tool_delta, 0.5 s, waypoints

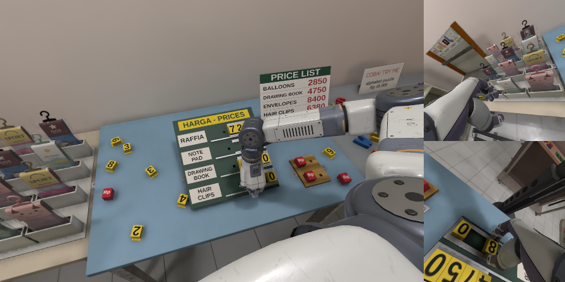R 134 643 366, -9 94 33, 23 34 -91, 30, tips 15 25 125, 23 69 125, 7 69 125, -10 43 56, -22 42 51. L -549 432 85, 0 100 0, 71 0 -70, 37, tips 15 -20 124, 24 -73 125, 6 -73 125, -10 -41 66, -21 -39 59. Base. Head -31 49. Camera 696, 0 76 65, 100 0 0

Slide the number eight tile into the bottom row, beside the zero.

R554499500500500500485t500506499i500497500m499497500r500500500l500500501 L500500500500500500501t500500500i500500500m500500500r500500499l500500499 B500500500 E500500
